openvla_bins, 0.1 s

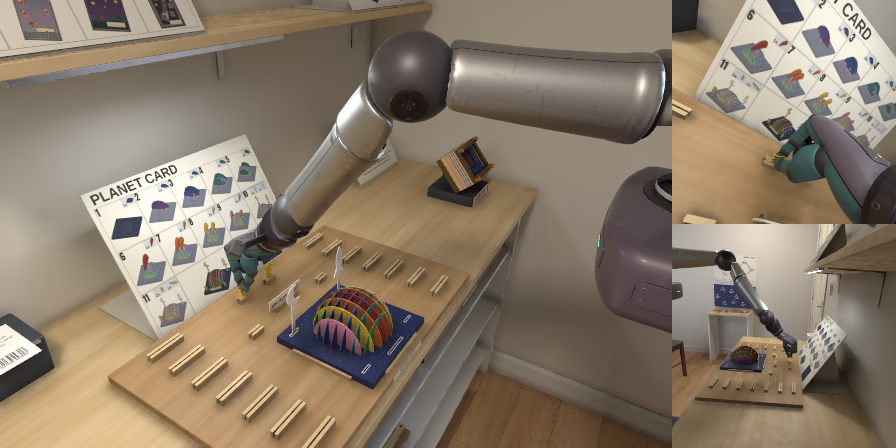R -187 119 976, -9 84 53, -76 -40 51, 0, tips 15 39 124, 17 51 125, 6 43 72, -10 40 64, -21 40 58. Base. Camera 632, 1 -88 -48

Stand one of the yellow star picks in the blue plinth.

129 126 128 128 128 128 1 128 128 128 128 128 128 129 128 127 128 128 127 128 128 128 128 128 128
